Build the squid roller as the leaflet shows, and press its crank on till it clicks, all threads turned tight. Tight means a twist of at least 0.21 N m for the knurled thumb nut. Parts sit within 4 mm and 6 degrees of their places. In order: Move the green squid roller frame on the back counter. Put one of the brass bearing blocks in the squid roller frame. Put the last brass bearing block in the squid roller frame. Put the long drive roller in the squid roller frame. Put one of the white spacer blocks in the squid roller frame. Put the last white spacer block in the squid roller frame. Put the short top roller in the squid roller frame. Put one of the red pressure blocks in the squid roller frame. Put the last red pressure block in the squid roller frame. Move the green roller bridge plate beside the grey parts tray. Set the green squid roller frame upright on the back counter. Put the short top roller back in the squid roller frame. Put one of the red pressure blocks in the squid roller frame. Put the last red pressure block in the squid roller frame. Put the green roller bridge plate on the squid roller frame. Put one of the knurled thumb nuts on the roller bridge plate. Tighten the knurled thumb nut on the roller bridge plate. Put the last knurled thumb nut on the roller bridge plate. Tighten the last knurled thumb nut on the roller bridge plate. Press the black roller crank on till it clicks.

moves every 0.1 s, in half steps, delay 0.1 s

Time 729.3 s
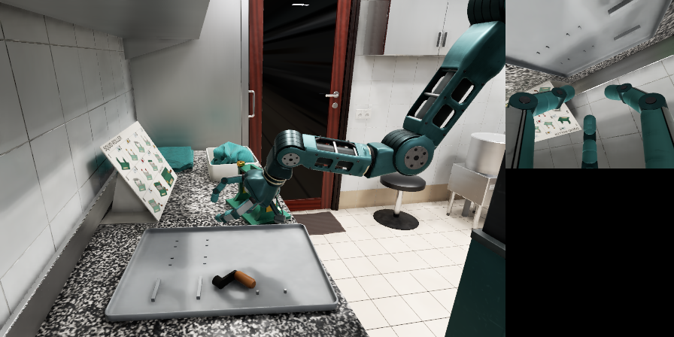C520 R479591425417556506452435441046t500469652i527516653m473516653e585550415

R500500498502498500500
hold
hold
R500502500
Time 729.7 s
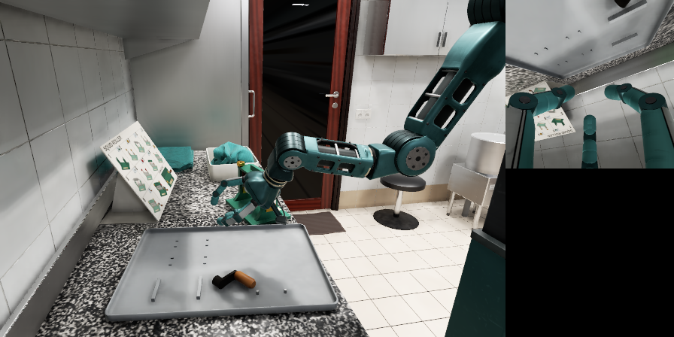C520 R480591424418556504454437438046t500469652i527516653m473516653e585550415

R500510500e500510500
R500526500e500526500
R500540500e500538500
R500548500e500542500
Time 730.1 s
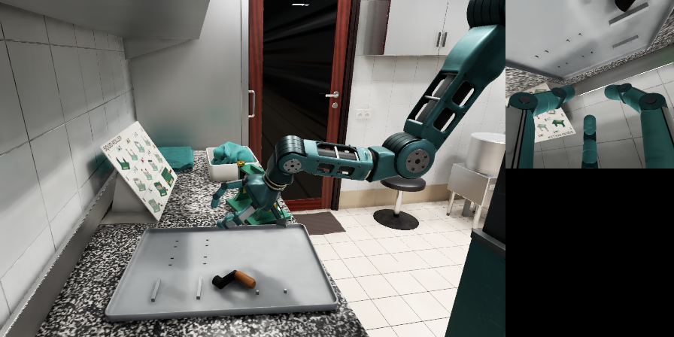C520 R480594424418557504454437438046t500469652i527516653m473516653e585552415

R500546500e500542500
R500538500e500542500
R500522500e500536500
hold
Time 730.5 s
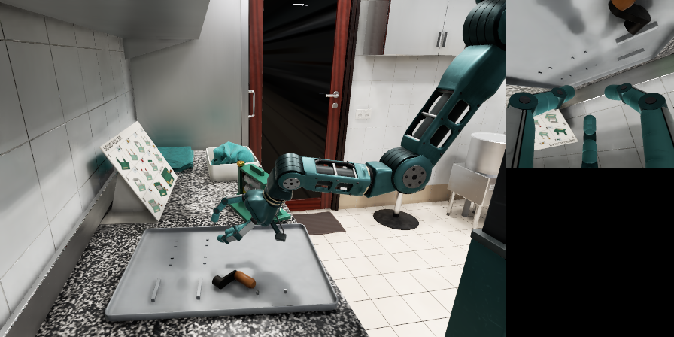C520 R480604424418557504453437438046t500469652i527516653m473516653e585562415

R500500500
hold
hold
hold
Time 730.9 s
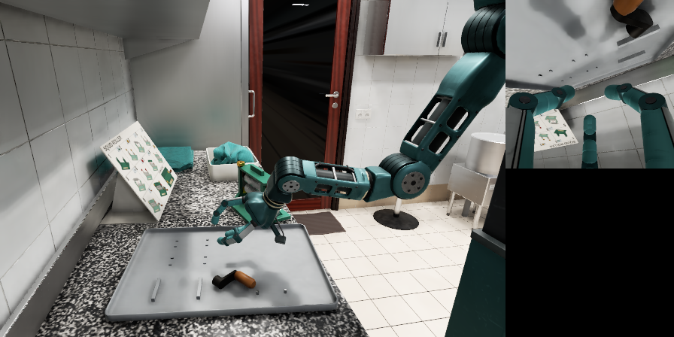C520 R479605424418556504454437438046t500469652i527516653m473516653e585564415

R502500494504494496500
R503500488508488494500
R503498484512486491500
R505500480513484489500
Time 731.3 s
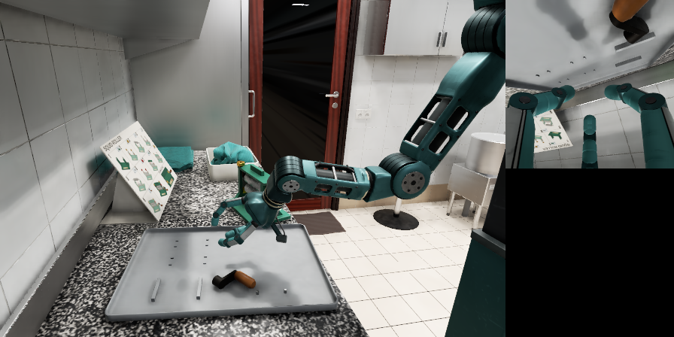C520 R480605422419559502455441433046t500469652i527516653m473516653e585564414

R507500476517478485500
R509500472521474483500
R512498467525468479500
R518498463529464474500
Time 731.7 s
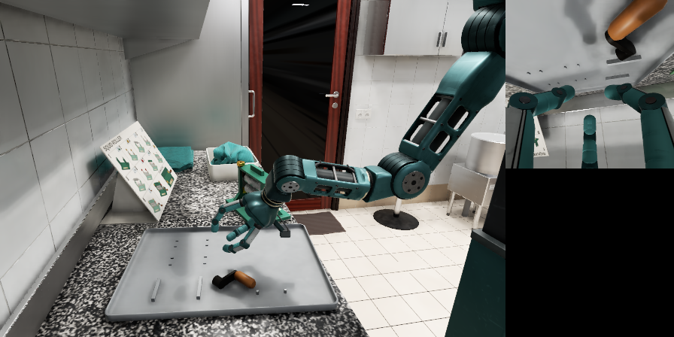C520 R482605416427568497462456418046t500469652i527516653m473516653e583563412

R522500463531462472500
R526504465532462468500
R528508466534462468500
R528512470534462468500
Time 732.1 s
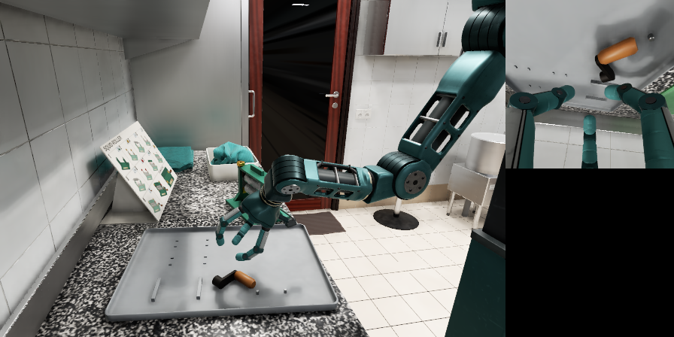C520 R487606408445583497481484403046t500469652i527516653m473516653e581561408

R531516474534464468500
R531512478530466468500
R527510485527472473500
R523510489523478479500
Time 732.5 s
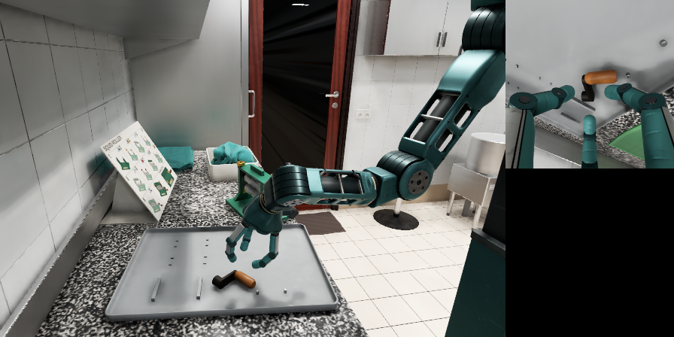C520 R494609403466594506507509401046t500469652i527516653m473516653e578559403

R520506491519480481500
R516504493517484483500
R512502495513488487500
R510502497510490491500
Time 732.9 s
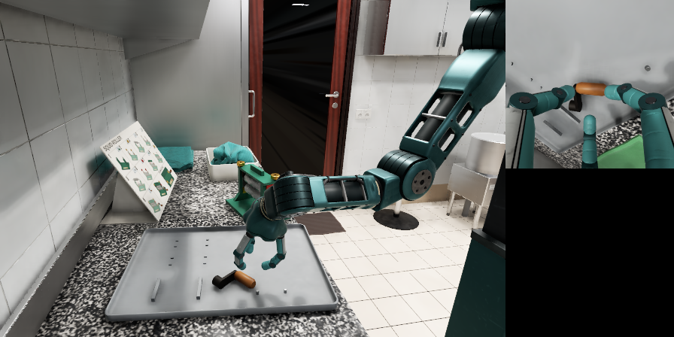C520 R499611402477596516523521405046t500469652i527516653m473516653e578558400

R506500498506494496500
hold
hold
hold
Rt500516501i489494501m492504500
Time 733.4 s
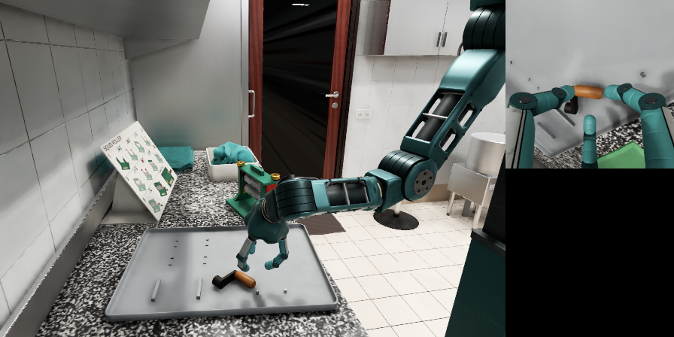C520 R500611402480596519527524407046t500469652i527516653m473516653e578557399

hold
Rt500516500i488493500
Ri491495499
hold
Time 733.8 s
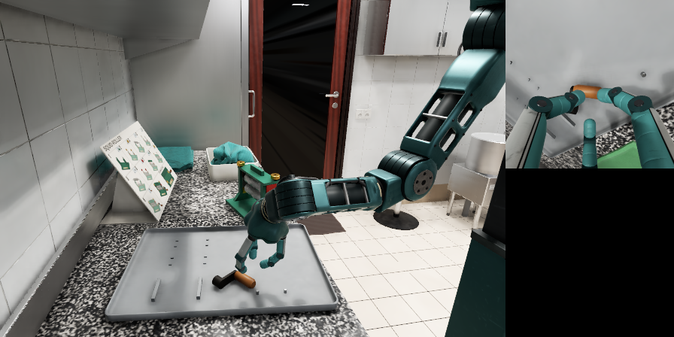C520 R500611402480596519527524407032t500485653i516509654m466520653e578557399

hold
Rt500501500
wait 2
R496518504
R492536506
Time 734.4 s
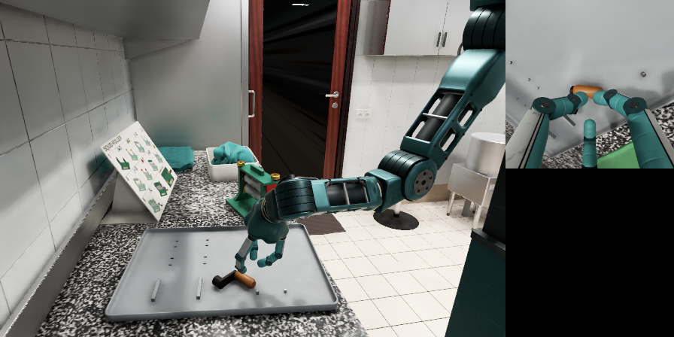C520 R500611402480596519527524407028t500488652i512507653m465520653e578557399

R492540508
R492538506
R492534504
R494528504500498498500
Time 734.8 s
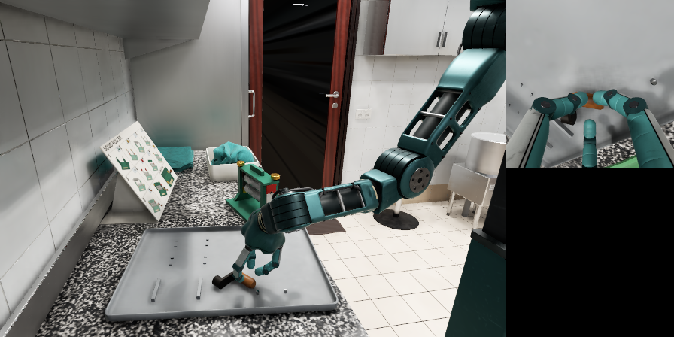C520 R498619403480596519527524407028t500488652i512507653m465520653e575556399

R494520502
R496516502500500500500
hold
R500502500
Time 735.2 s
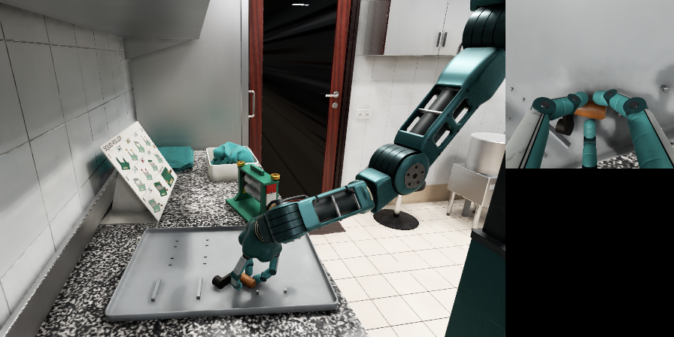C520 R497624404480596519527524407028t500488652i512507653m465520653e572554398

hold
R500500500
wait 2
R498500500i501501500
Ri502501500
hold
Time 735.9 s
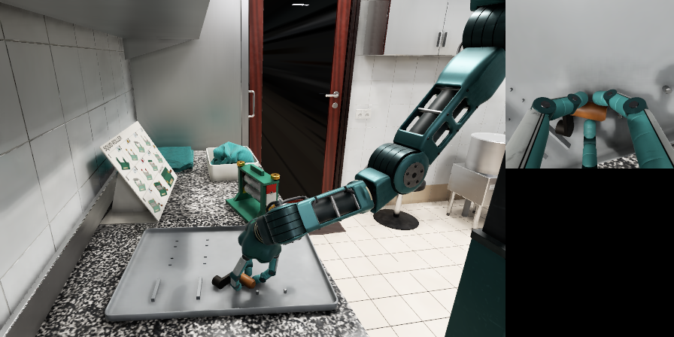C520 R497624404480596519527524407028t500488652i512507653m465520653e572553398

Ri501500500
hold
Ri499500500
Rm513492500
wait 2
Rm508495499
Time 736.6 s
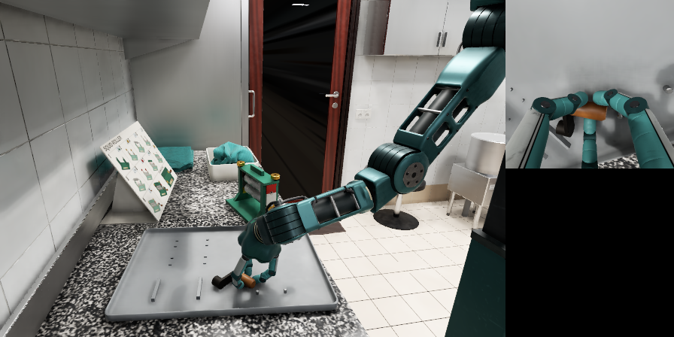C520 R497624404480596519527524407022t500488653i512507652m473515653e572553398

Rm511493497
Rm515491495
Rt500501499m517490494
Rt500502499i499499500m519489492
Ri498499500m520488491
Rt500503499
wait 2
R498482500498502500500
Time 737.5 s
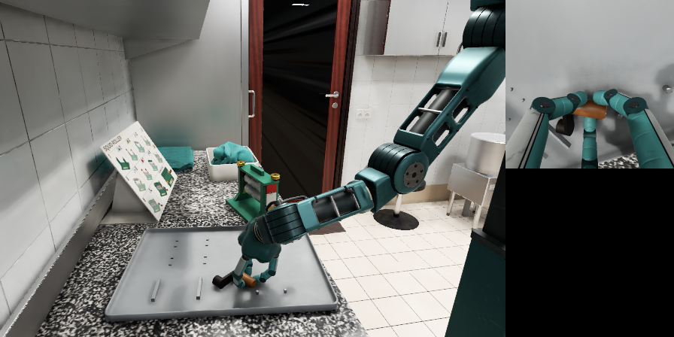C520 R497624404480596519527524407020t500487653i512507653m476514654e572553398

R496464498498502502500
R494456496496504504500
R496460494494504504500
R498476496494504504500
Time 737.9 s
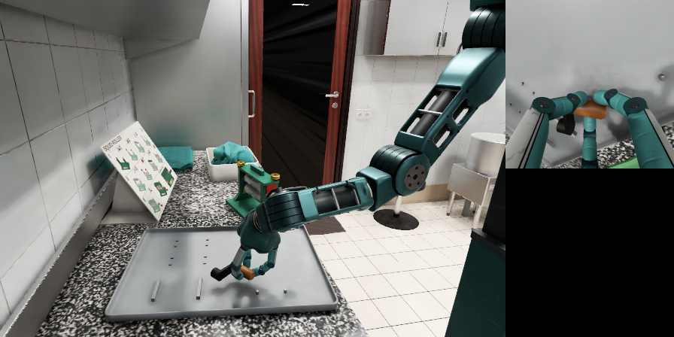C520 R496618403479596518525523406021t500487653i513507653m476514654e573554399

hold
R500498500
hold
hold
R496490496494504504500
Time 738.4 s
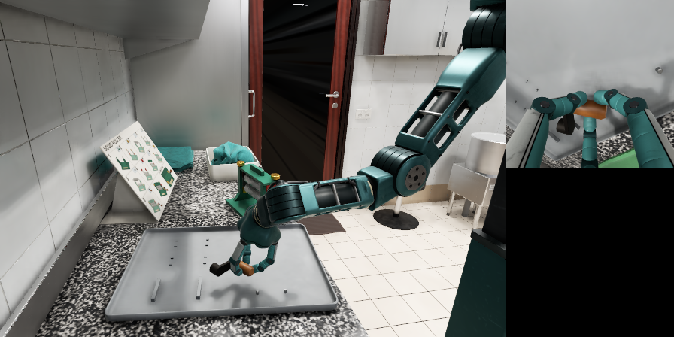C520 R495615403478596516523521405021t500487653i513507653m476514654e574555399

R491482490488510509500
R487480487483514513500
R483482483479518515500
R481482483475520515500
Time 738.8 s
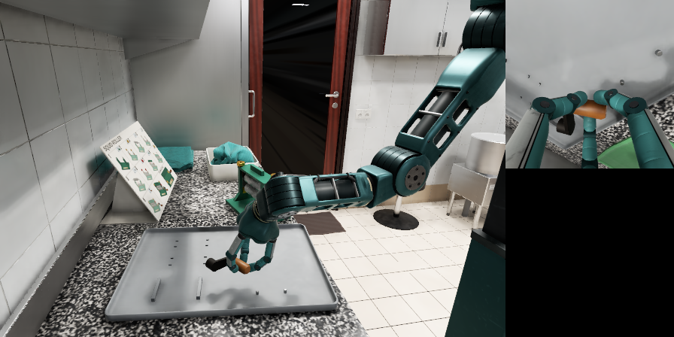C520 R493612400472596508514513402021t500487653i513507653m476514654e574555400

R481482483475520515500
R481484483475522515500
R481482483475522515500
R481478485475522515500
